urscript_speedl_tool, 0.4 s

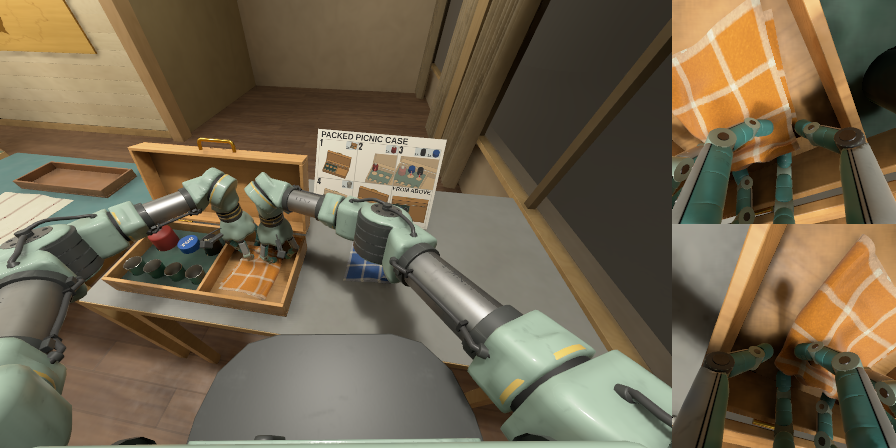R -170 558 410, -5 100 1, -99 -5 15, 30, tips 0 -23 147, 20 11 146, -20 11 147. L -266 557 424, 5 100 0, -99 5 15, 29, tips 0 23 147, 20 -11 146, -19 -11 146. Base. Head 0 46. Camera 1391, 0 72 69, 100 0 0

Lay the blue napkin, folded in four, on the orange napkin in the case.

speedl(in_tool([0.004, 0.006, -0.109, 0.00, 0.00, 0.00]), a=5) # right
rq_move(169) # right
set_thumb([0.000, -0.022, 0.001]) # right
set_index([0.020, 0.013, 0.000]) # right
set_middle([-0.021, 0.013, 0.000]) # right
speedl(in_tool([0.002, -0.006, -0.108, 0.00, 0.00, 0.00]), a=5) # left
rq_move(171) # left
set_thumb([0.000, 0.023, 0.000]) # left
set_index([0.020, -0.013, 0.000]) # left
set_middle([-0.019, -0.011, -0.001]) # left
set_base([0.000, 0.000, 0.000])
set_head([0.00, 0.00])
